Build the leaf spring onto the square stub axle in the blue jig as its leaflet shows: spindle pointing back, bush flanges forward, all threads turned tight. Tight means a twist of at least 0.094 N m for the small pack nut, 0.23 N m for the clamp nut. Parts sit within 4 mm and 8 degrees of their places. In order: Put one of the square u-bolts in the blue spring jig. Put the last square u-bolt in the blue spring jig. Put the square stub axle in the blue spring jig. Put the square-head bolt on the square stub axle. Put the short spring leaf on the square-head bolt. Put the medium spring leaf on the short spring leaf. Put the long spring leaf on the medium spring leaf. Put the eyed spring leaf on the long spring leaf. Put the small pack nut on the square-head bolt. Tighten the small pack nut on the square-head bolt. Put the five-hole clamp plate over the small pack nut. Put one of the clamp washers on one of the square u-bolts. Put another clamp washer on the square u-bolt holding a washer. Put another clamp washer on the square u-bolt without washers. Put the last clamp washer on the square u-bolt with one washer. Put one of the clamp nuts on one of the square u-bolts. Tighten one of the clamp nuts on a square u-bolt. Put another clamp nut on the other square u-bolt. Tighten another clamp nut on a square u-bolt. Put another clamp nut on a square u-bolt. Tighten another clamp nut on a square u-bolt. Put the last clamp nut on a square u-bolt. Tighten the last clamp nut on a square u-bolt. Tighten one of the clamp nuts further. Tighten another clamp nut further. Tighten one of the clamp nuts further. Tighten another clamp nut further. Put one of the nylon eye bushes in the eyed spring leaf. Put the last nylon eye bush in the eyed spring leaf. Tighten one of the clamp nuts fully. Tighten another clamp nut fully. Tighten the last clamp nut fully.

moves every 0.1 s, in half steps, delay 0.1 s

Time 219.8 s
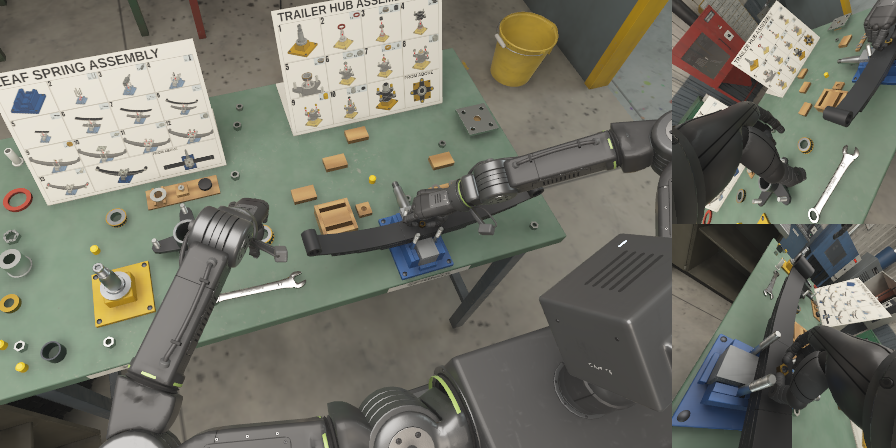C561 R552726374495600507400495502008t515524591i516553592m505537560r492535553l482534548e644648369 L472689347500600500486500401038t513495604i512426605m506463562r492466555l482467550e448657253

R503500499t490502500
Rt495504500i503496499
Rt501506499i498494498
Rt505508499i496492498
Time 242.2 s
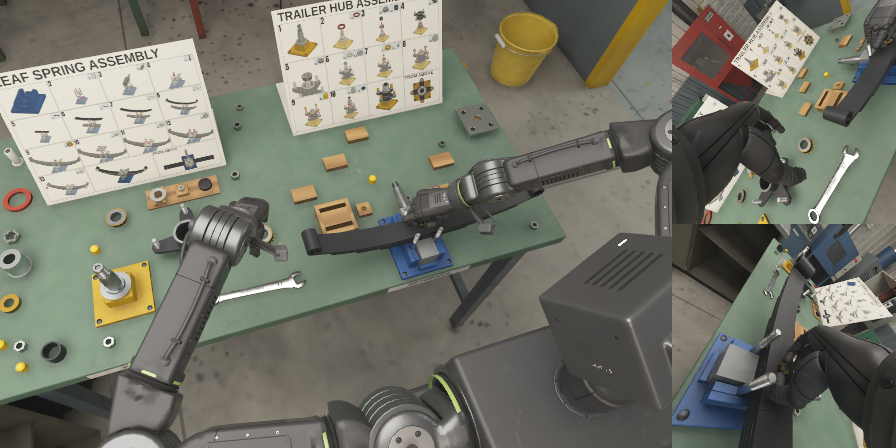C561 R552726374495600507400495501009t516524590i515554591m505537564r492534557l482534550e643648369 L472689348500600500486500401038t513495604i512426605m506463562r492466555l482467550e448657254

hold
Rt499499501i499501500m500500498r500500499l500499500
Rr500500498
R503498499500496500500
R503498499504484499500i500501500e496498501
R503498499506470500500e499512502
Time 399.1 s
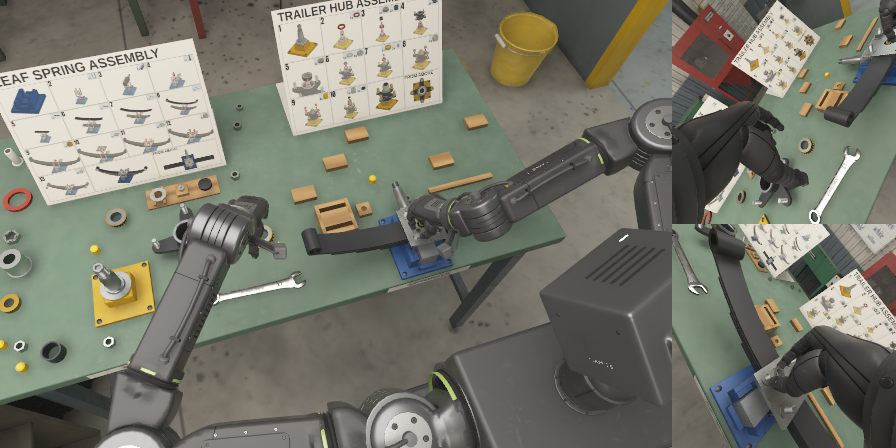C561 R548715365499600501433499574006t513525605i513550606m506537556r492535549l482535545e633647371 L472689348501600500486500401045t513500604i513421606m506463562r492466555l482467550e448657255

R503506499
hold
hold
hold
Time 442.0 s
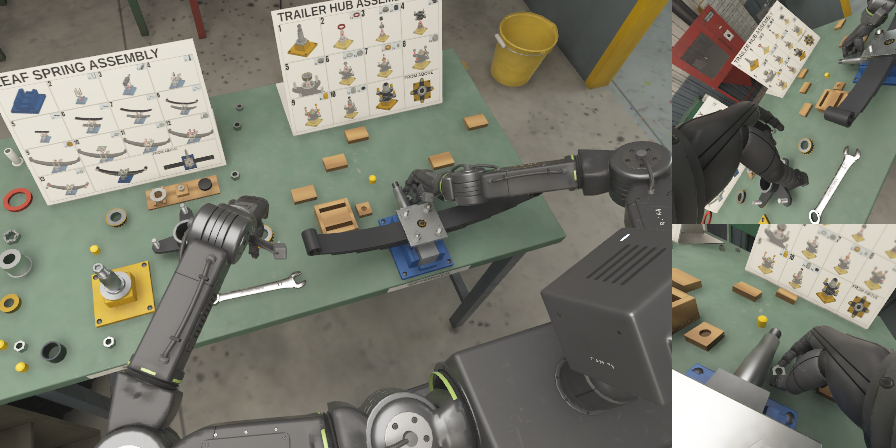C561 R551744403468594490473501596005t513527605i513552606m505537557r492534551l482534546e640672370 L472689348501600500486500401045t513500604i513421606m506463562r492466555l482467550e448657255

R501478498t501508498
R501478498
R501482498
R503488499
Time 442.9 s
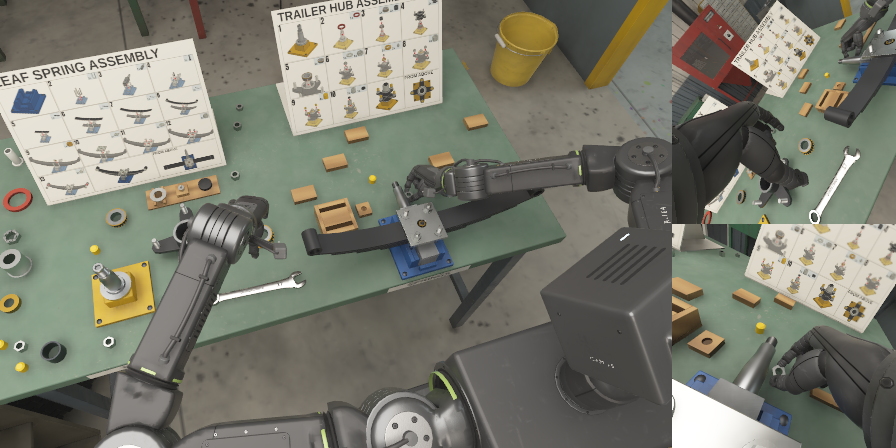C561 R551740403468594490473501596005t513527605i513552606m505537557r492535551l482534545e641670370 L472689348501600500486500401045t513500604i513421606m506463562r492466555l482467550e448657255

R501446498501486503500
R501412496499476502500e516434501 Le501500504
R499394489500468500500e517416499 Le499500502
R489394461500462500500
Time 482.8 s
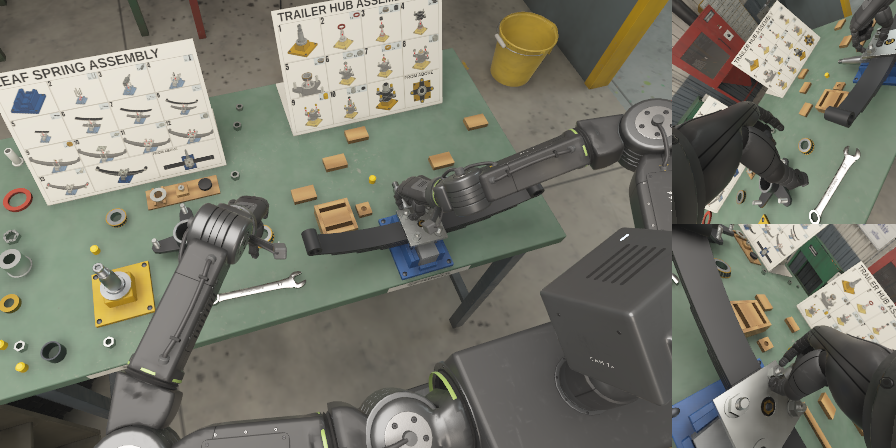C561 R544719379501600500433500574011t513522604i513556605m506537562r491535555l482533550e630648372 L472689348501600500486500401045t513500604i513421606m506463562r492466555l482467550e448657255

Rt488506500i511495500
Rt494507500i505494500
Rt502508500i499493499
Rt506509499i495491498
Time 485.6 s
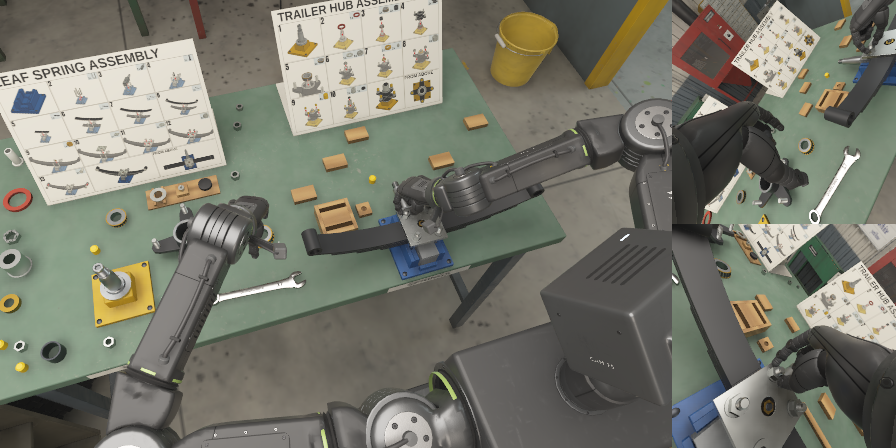C561 R544719379501600500433500574000t503531604i522548605m506537562r491535555l482533550e630648372 L472689348501600500486500401045t513500604i513421606m506463562r492466555l482467550e448657255

Rt508504498i495496498
Rt509505498i496495498
Rt509505498i496495498
Rt508506498i497494498
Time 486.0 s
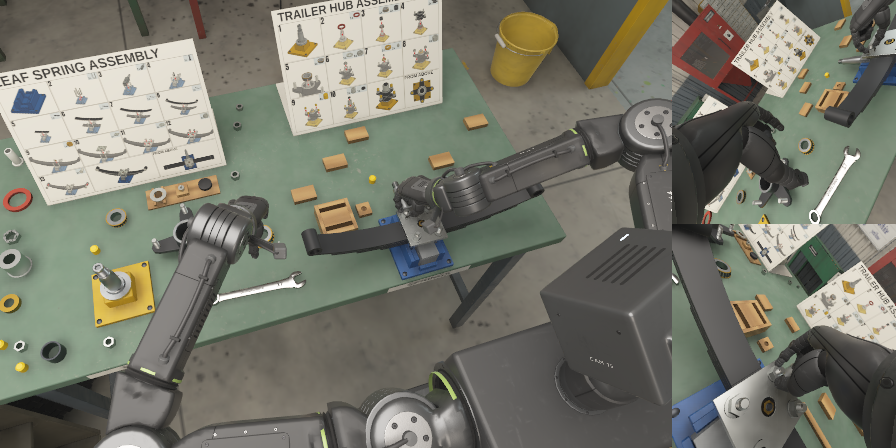C561 R544719379501600500433500574003t506528604i518551605m506537562r491535555l482533550e630648372 L472689348501600500486500401045t513500604i513421606m506463562r492466555l482467550e448657255

Rt507507498
Rt504498500i498502500
Rt503495500i498505500
Rt502495500i499505500
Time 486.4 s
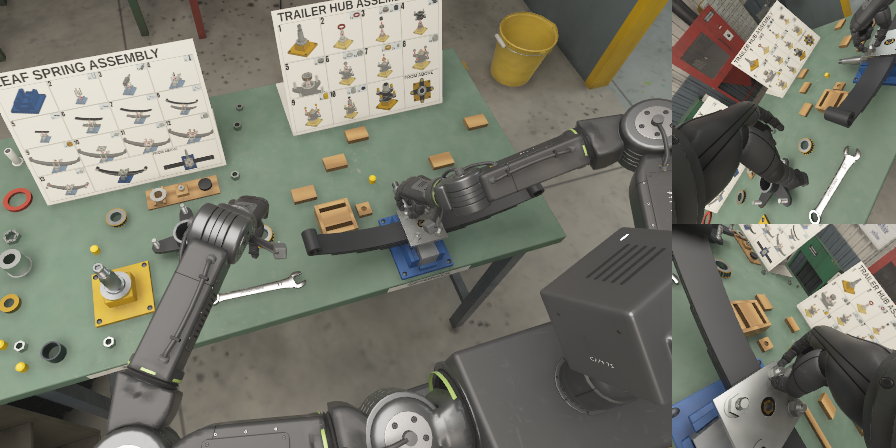C561 R544719379501600500433500574005t512527604i513552605m506537562r491535555l482533550e630648372 L472689348501600500486500401045t513500604i513421606m506463562r492466555l482467550e448657255

Rt496497500i503503500
Rt490501500i509499500
Rt487505500i512496500
Rt490507500i510494500
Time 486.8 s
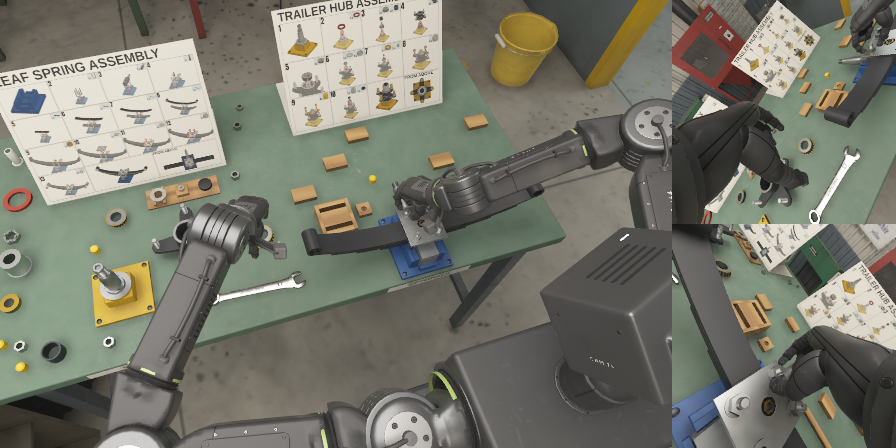C561 R544720379501600500433500574012t510522604i516556606m506537562r491535555l482533550e630648372 L472689348501600500486500401045t513500604i513421606m506463562r492466555l482467550e448657255

Rt496507499i504493499
Rt503508499i498492498
Rt506508499i495491498
Rt507505500i496494499
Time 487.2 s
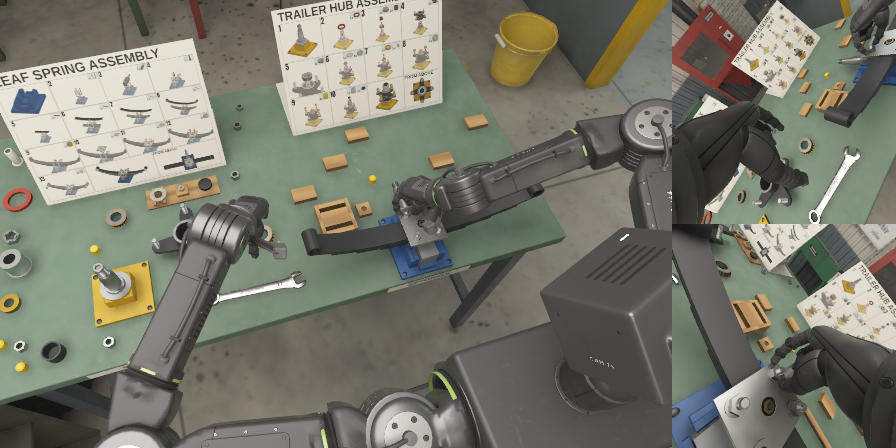C561 R544720379501600500433500574000t501530603i524549605m506537562r491535555l482533550e630648372 L472689348501600500486500401045t513500604i513421606m506463562r492466555l482467550e448657255

Ri497496499
Rt507504499i496496498
Rt508504499i496497498
Rt509504499i495496498
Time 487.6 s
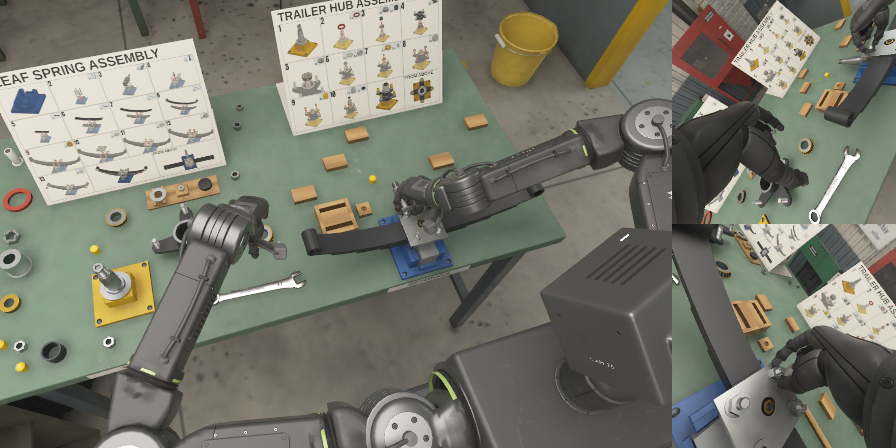C561 R544719379501600500433500574000t503530604i522548605m506537562r491535555l482533550e630648372 L472689348501600500486500401045t513500604i513421606m506463562r492466555l482467550e448657255

Rt509504498i495496498
Rt509505498i495495498
Rt509506498i496494498
hold
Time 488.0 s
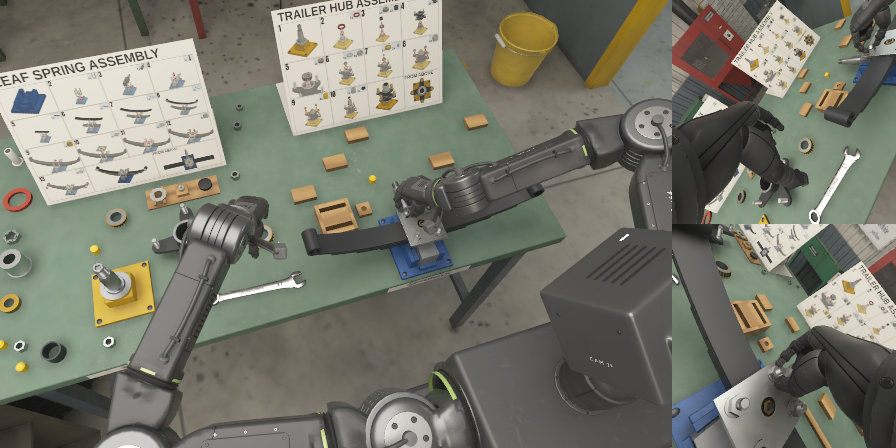C561 R544719379501600500433500574004t508527604i516551605m506537562r491535555l482533550e630648372 L472689348501600500486500401045t513500604i513421606m506463562r492466555l482467550e448657255

Rt505499500i498501500
Rt504496500i499504500
Rt503495500i499505500
Rt499497500i502503500
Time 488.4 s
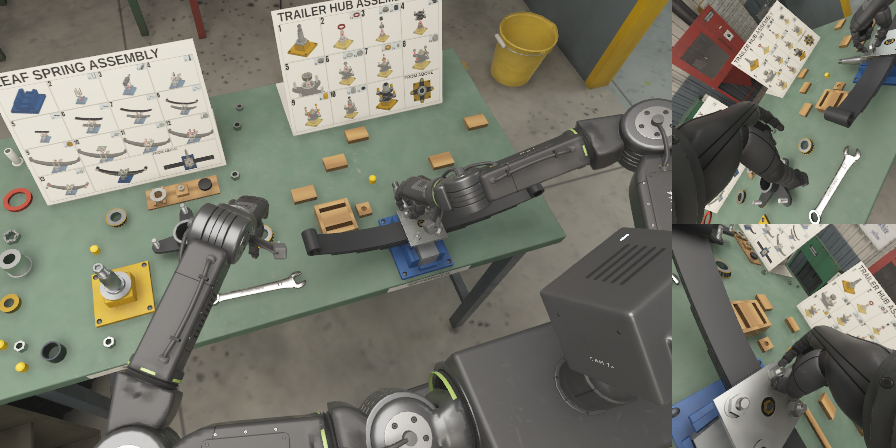C561 R544719379501600500433500574007t512525604i513554605m506537562r491535555l482533550e630648372 L472689348501600500486500401045t513500604i513421606m506463562r492466555l482467550e448657255

Rt493499500i507501500
Rt488503500i511497500
Rt488506500i511495500
Rt493507500i506494500
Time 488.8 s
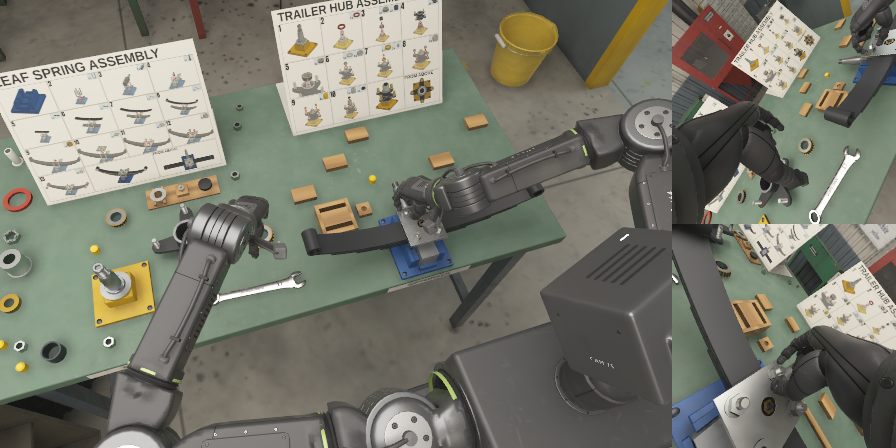C561 R544720379501600500433500574011t507523604i519556605m506537562r491535555l482533550e630648372 L472689348501600500486500401045t513500604i513421606m506463562r492466555l482467550e448657255

Rt500508500i500493499
Rt506509499i496491498
Rt506508499i495492498
Rt507505499i496495498
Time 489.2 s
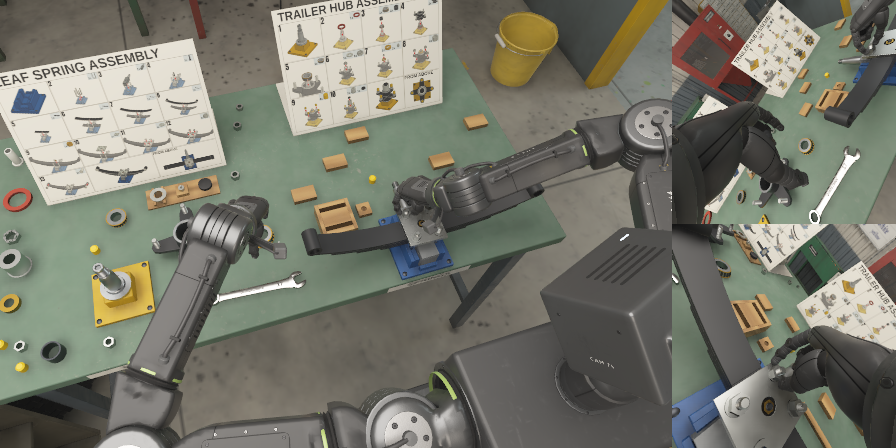C561 R544720379501600500433500574000t502530604i524549605m506537562r491535555l482533550e630648372 L472689348501600500486500401045t513500604i513421606m506463562r492466555l482467550e448657255

hold
Rt508504499i496496498
Rt509504499i496496498
Rt510505498i495496498
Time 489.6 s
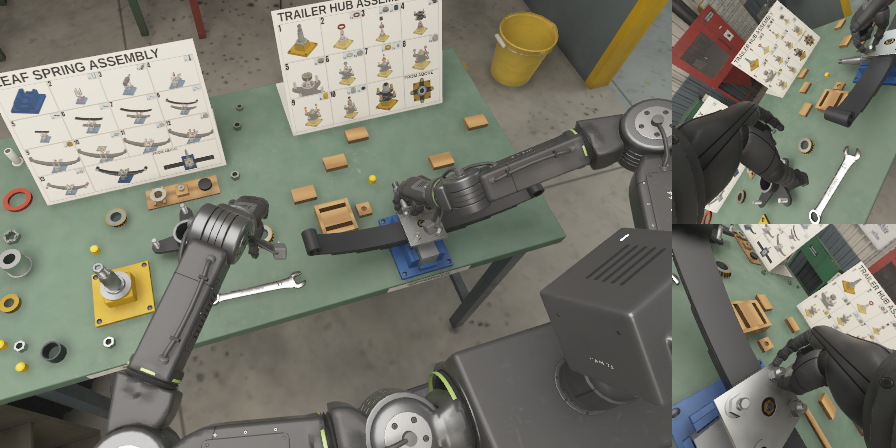C561 R544719379501600500433500574001t503529604i521550605m506537562r491535555l482533550e630648372 L472689348501600500486500401045t513500604i513421606m506463562r492466555l482467550e448657255

Ri495495498
Rt508506498i495494498
Rt508506498
hold
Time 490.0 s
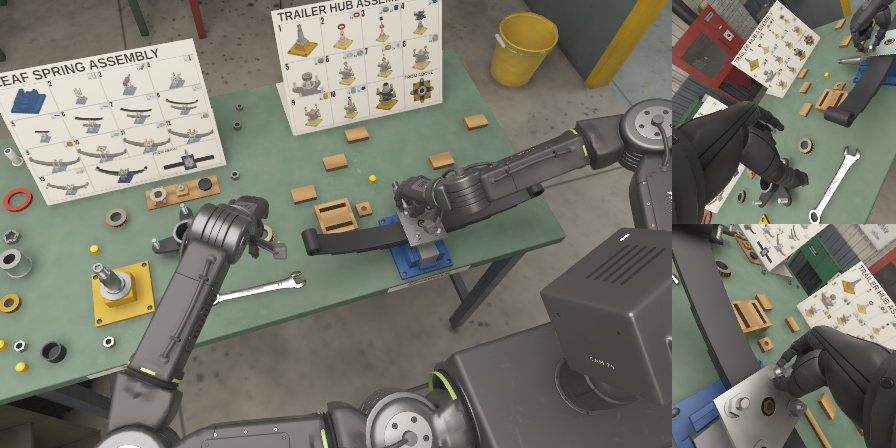C561 R544719379501600500433500574004t508528604i514552605m506537562r491535555l482533550e630648372 L472689348501600500486500401045t513500604i513421606m506463562r492466555l482467550e448657255

Rt505497500i499502500
Rt504495500i499505500
Rt502495500i500505500
R503500499t496497500i505503500
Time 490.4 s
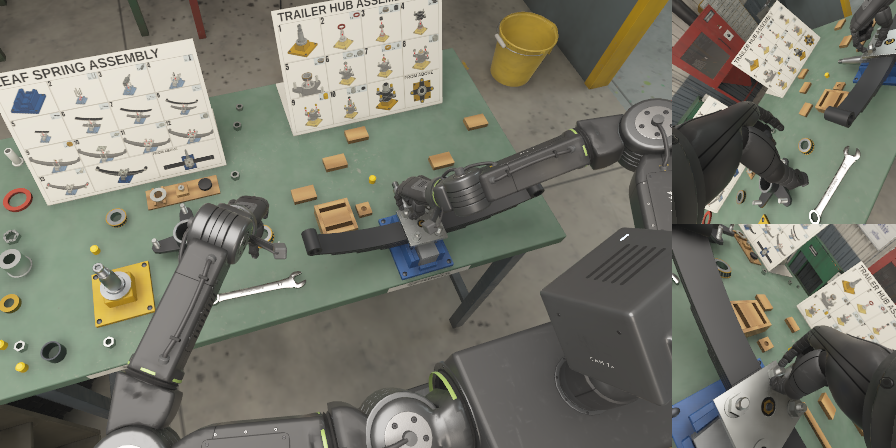C561 R544720379501600500433500574009t513524604i513555605m506537562r491535555l482533550e630648372 L472689348501600500486500401045t513500604i513421606m506463562r492466555l482467550e448657255

Rt490501500i510499500
Rt487505500i512495500
Rt490507500i508494500
Rt497508500i502493499
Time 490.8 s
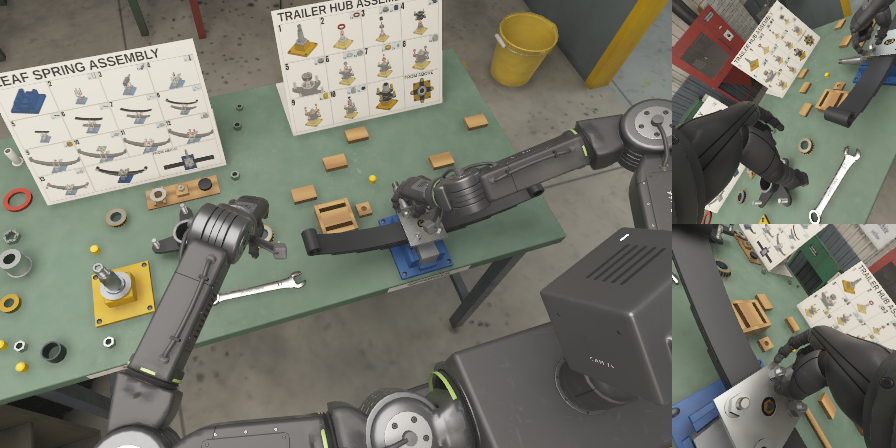C561 R544720379501600500433500574008t502525604i523554605m506537562r491535555l482533550e630648372 L472689348501600500486500401045t513500604i513421606m506463562r492466555l482467550e448657255

Rt504508500i497492499
Rt507508499i495491498
Rt507505500i496494499
Rt507504499i497496498
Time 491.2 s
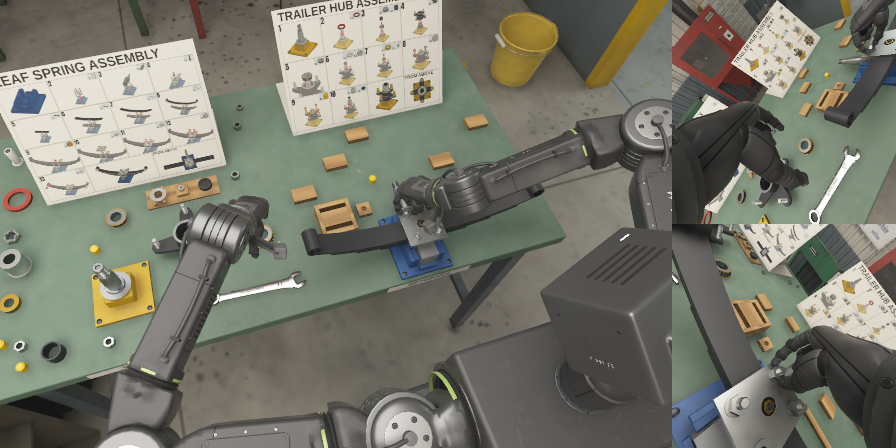C561 R544720379501600500433500574000t502531604i523548605m506537562r491535555l482533550e630648372 L472689348501600500486500401045t513500604i513421606m506463562r492466555l482467550e448657255

Rt508504499i497496498
Rt509504499i496496498
Rt510504499i495496498
Rt510504499i494495498
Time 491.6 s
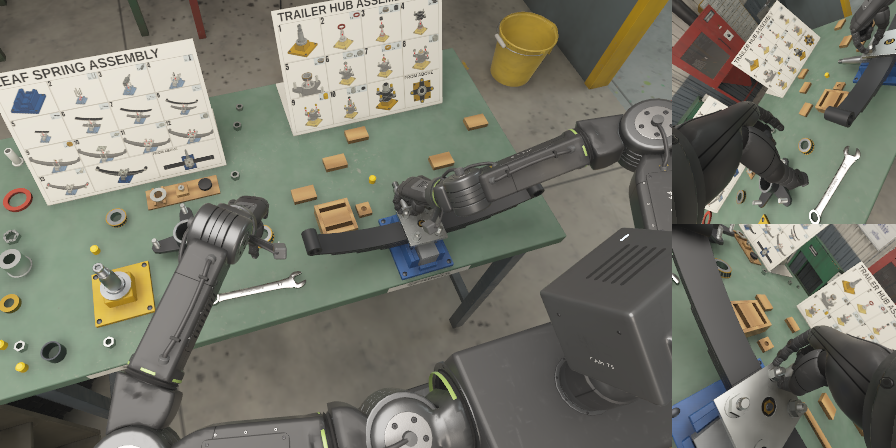C561 R544720379501600500433500574001t503529604i520550605m506537562r491535555l482533550e630648372 L472689348501600500486500401045t513500604i513421606m506463562r492466555l482467550e448657255

Rt511505498
Ri496494498
Rt509506498i498494498
Rt505499500i498502500
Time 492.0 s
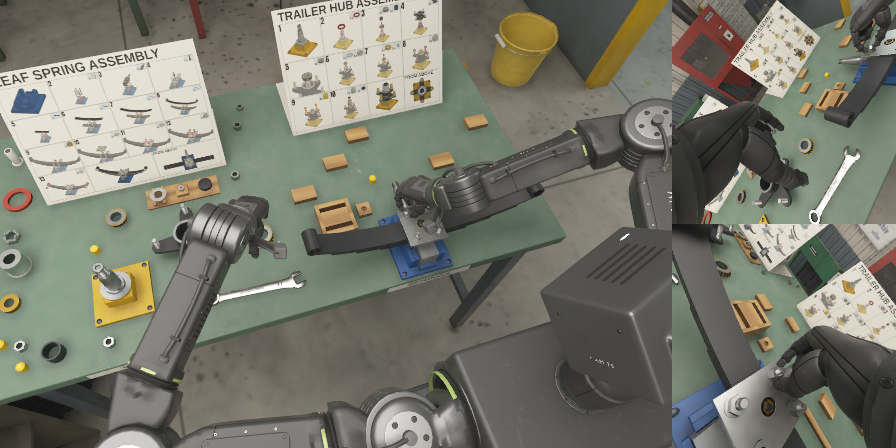C561 R544720379501600500433500574004t509527604i515551605m506537562r491535555l482533550e630648372 L472689348501600500486500401045t513500604i513421606m506463562r492466555l482467550e448657255

Rt504496500i499505500
Rt503495500
R503498499t498497500i503503500
Rt492500500i508500500
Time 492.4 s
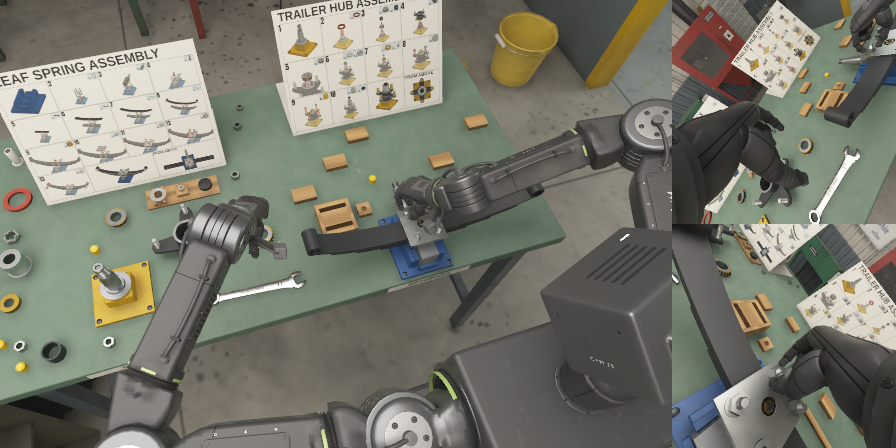C561 R544720379501600500433500574010t513523604i513556605m506537562r491535555l482533550e630648372 L472689348501600500486500401045t513500604i513421606m506463562r492466555l482467550e448657255

Rt487504500i511496500
Rt488506500i510495500
Rt495507500i505494499
Rt502508500i499493499
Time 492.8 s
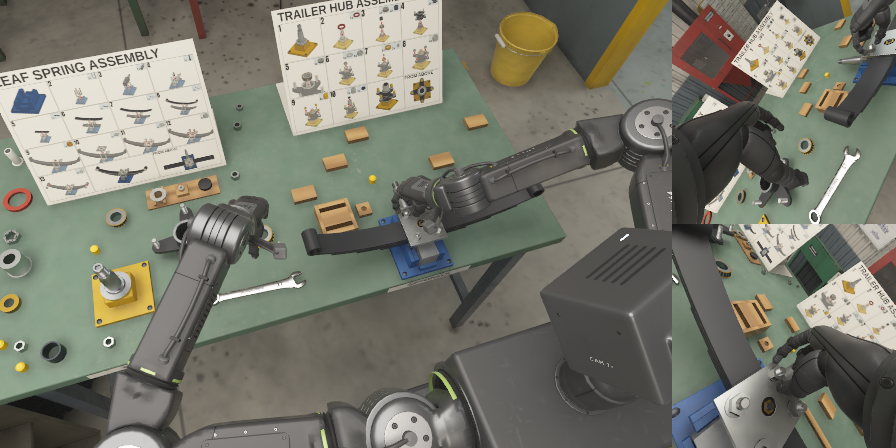C561 R544719379501600500433500574005t500526604i524553605m506537562r491535555l482533550e630648372 L472689348501600500486500401045t513500604i513421606m506463562r492466555l482467550e448657255

Rt506508499i495491498
Rt507505500
Ri497495499
Rt507504499i497496498
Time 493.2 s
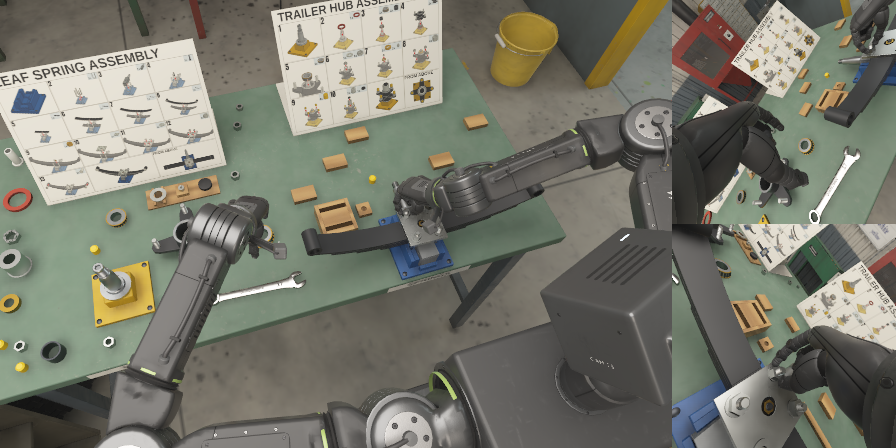C561 R544719379501600500433500574000t502530604i522548605m506537562r491535555l482533550e630648372 L472689348501600500486500401045t513500604i513421606m506463562r492466555l482467550e448657255

Rt508504499i496496498
Rt509504499i495496498
Rt510504498i495496498
Rt510505498i495495498
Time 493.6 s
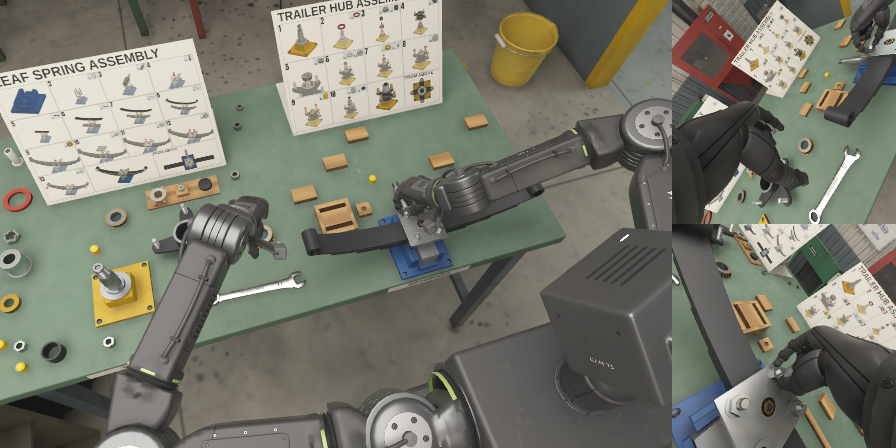C561 R544719379500600500433500574001t504529604i519550605m506537562r491535555l482533550e630648372 L472689348501600500486500401045t513500604i513421606m506463562r492466555l482467550e448657255

Rt509505498i496495498
hold
Rt503497501i498504501
Rt503494501i499507501
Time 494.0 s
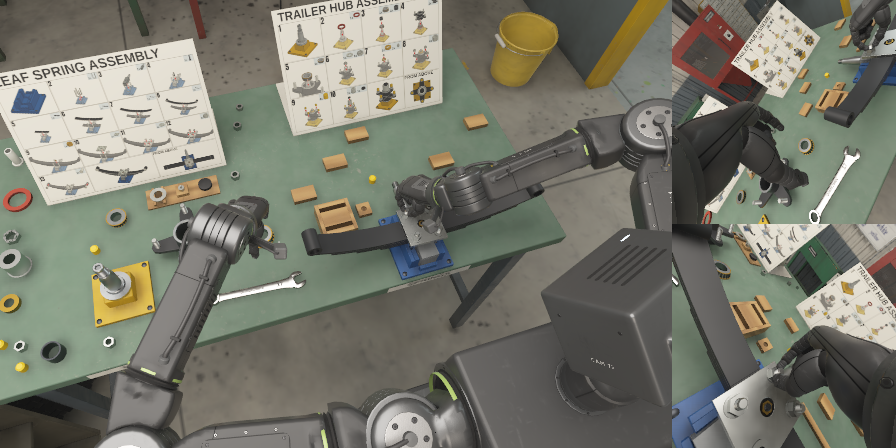C561 R544719379500600500433500574000t512530603i514548604m506537562r491535555l482533550e630647372 L472689348501600500486500401045t513500604i513421606m506463562r492466555l482467550e448657255

Rt502492500i498509501
Rt499494500i500509501
Rt493498500i505505501
R503498499t488502500i510498500
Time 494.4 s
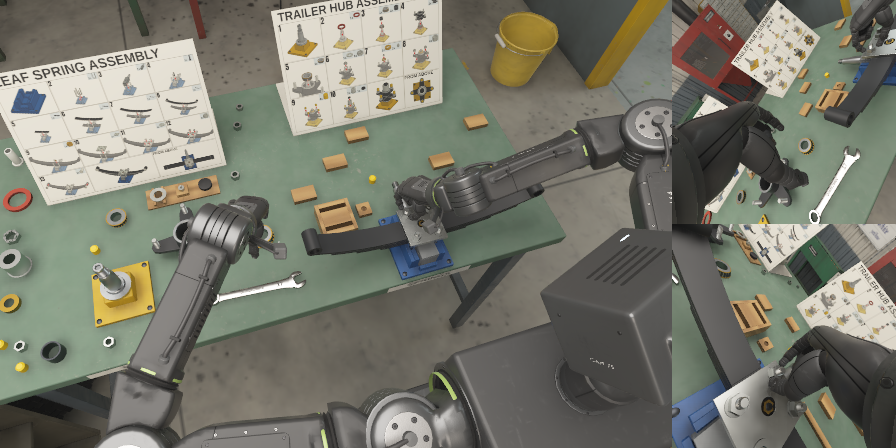C561 R544720379501600500433500574011t513522603i513556605m506537562r491535555l482533550e630648372 L472689348501600500486500401045t513500604i513421606m506463562r492466555l482467550e448657255

Rt488506500i512495500
Rt492507500i507494500
Rt499508500i501493500
Rt505508500i497492499
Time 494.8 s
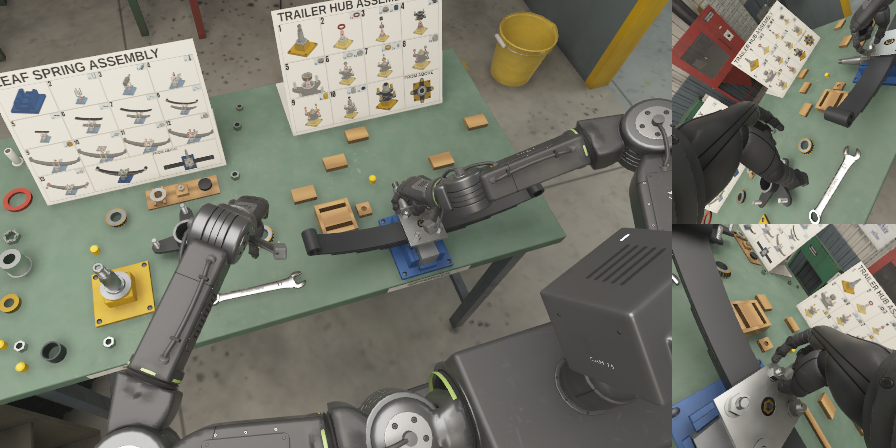C561 R544719379501600500433500574004t500528604i525552605m506537562r491535555l482533550e630648372 L472689348501600500486500401045t513500604i513421606m506463562r492466555l482467550e448657255

Rt507508499i495491498
Rt507504500i497495499
Ri497496498
Rt507503499i496497498
Rt508503499
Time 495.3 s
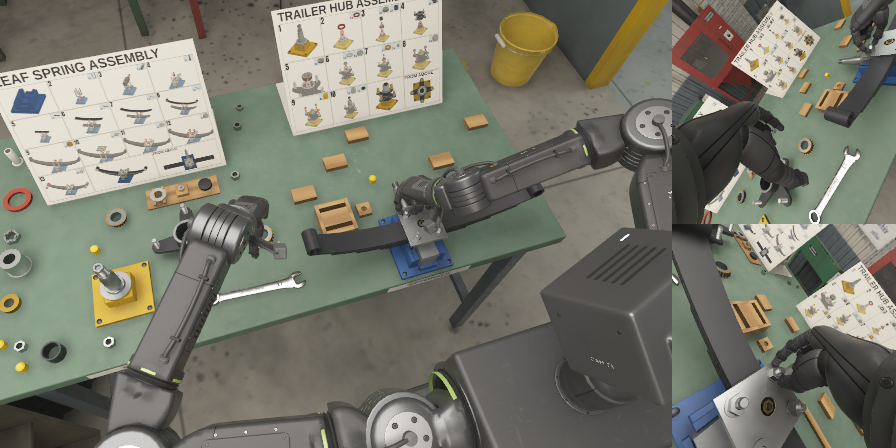C561 R544719379501600500433500574000t503531604i522547605m506537562r491535555l482533550e630647372 L472689348501600500486500401045t513500604i513421606m506463562r492466555l482467550e448657255

Rt509503498i495497498
Rt510503499i495497499
Rt509502499i496498499
Rt508503499i497498499
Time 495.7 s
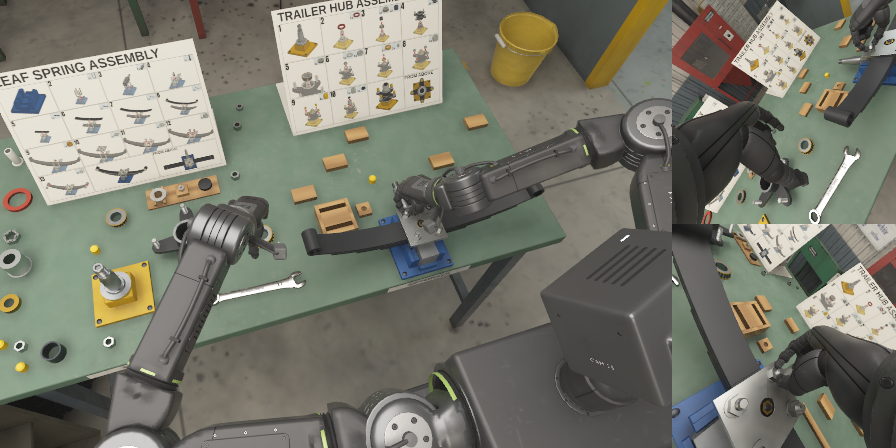C561 R544719379500600500433500574000t507531603i517548604m506537562r491535555l482533550e630647372 L472689348501600500486500401045t513500604i513421606m506463562r492466555l482467550e448657255

hold
Rt504495500i498506501
Rt502492500i498509501
Rt500492501
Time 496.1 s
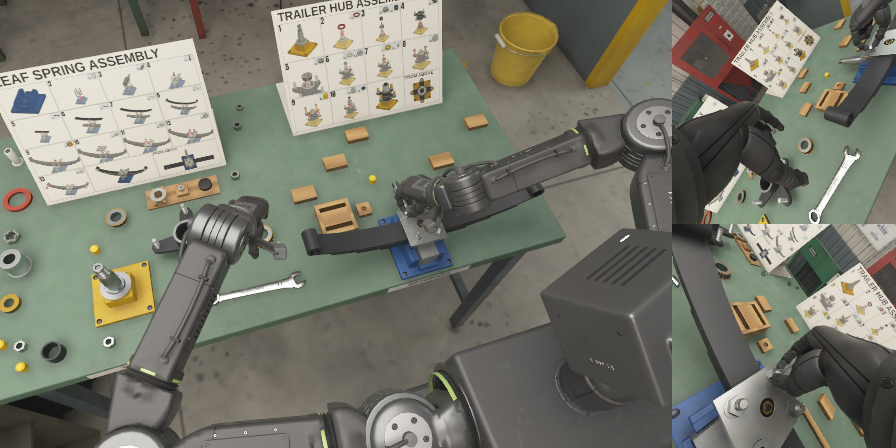C561 R544719379500600500433500574000t513529603i514548604m506537562r491535555l482533550e630647372 L472689348501600500486500401045t513500604i513421606m506463562r492466555l482467550e448657255

Rt495495501i502508502
R503500499t490500501i508501501
Rt487505500i512496500
Rt490507500i510494500
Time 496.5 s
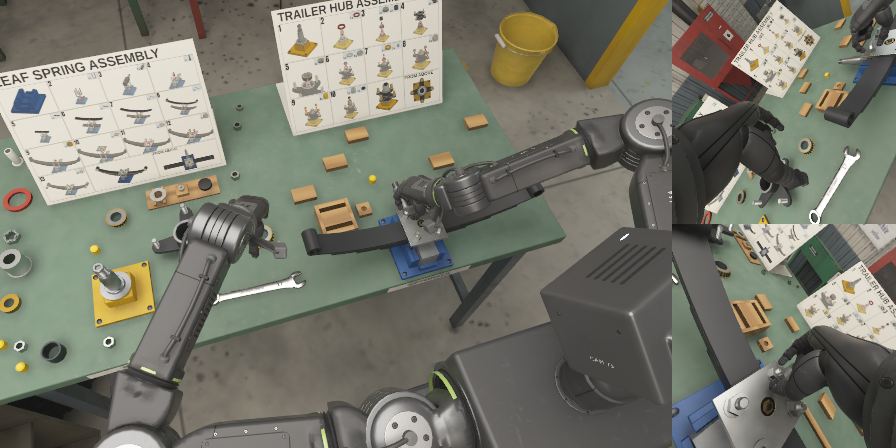C561 R544719379501600500433500574012t510522604i516556605m506537562r491535555l482533550e630648372 L472689348501600500486500401045t513500604i513421606m506463562r492466555l482467550e448657255

Rt496507499i504493499
Rt503508499i498492499
Rt506508499i495491498
Rt507505500i496494499
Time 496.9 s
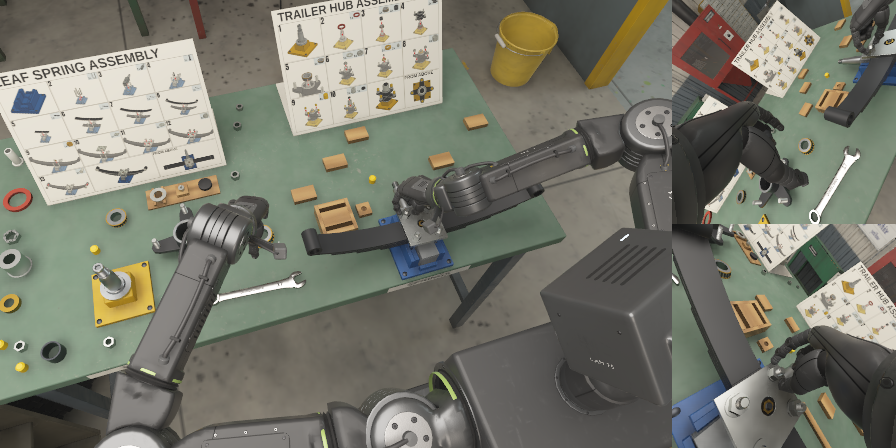C561 R544719379501600500433500574002t500529604i525550605m506537562r491535555l482533550e630647372 L472689348501600500486500401045t513500604i513421606m506463562r492466555l482467550e448657255

Ri497497499
Rt506503500
Rt506503499i497498498
Rt506502499i497498499
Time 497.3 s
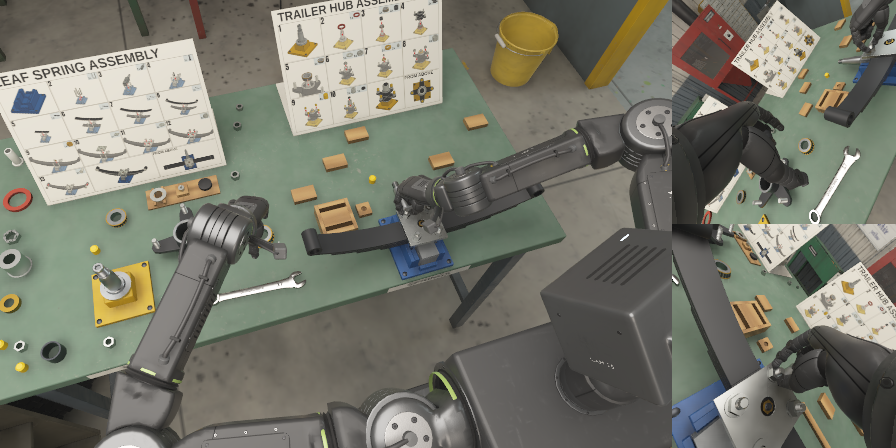C561 R544719379501600500433500574000t504532604i521546605m506537562r491535555l482533550e630647372 L472689348501600500486500401045t513500604i513421606m506463562r492466555l482467550e448657255

Rt506502499i497499499
Rt507502499i497498499
Ri497498499
hold
